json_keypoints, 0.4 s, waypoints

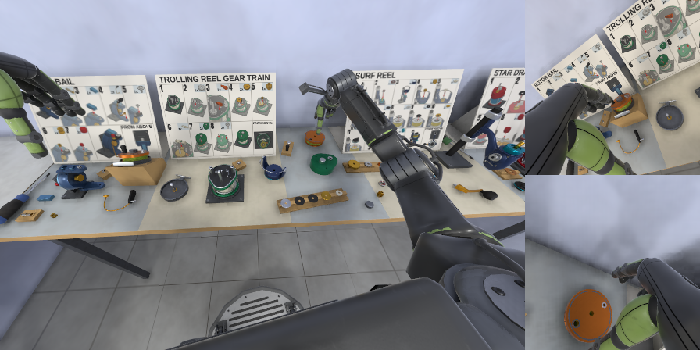R 663 -379 90, 0 0 -100, 92 -40 0, 96, tips 15 -12 123, 24 105 124, 6 106 125, -10 40 66, -21 39 60. L 419 260 327, 0 0 -100, -100 0 0, 96, tips 15 12 123, 21 -106 124, 4 -106 125, -13 -107 122, -28 -104 102. Base. Camera 99 -16 495, 64 -14 -76, -22 -98 0
{"right": {"points": [663.5, -379.8, 210.0, 610.1, -356.4, 90.1, 716.5, -402.6, 89.8], "thumb": [15.0, -12.2, 123.0], "index": [23.7, 105.4, 124.3], "middle": [6.1, 106.3, 125.3], "ring": [-10.2, 40.3, 66.5], "little": [-21.5, 38.8, 59.6]}, "left": {"points": [418.9, 260.1, 446.7, 361.0, 259.8, 326.6, 477.0, 260.1, 326.8], "thumb": [15.1, 12.0, 123.1], "index": [21.1, -105.7, 124.2], "middle": [4.0, -106.2, 125.3], "ring": [-12.5, -106.9, 121.5], "little": [-28.1, -104.4, 102.2]}, "base": [0.0, 0.0, 0.000]}

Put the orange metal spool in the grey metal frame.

{"right": {"points": [664.2, -380.3, 207.3, 611.5, -357.0, 87.0, 717.9, -403.4, 87.5], "thumb": [14.9, -12.0, 123.1], "middle": [5.4, 106.3, 125.3], "ring": [-10.2, 40.4, 66.2], "little": [-21.4, 38.8, 59.5]}, "left": {"points": [417.9, 260.9, 447.7, 359.6, 260.8, 327.8, 475.6, 261.0, 327.6]}}
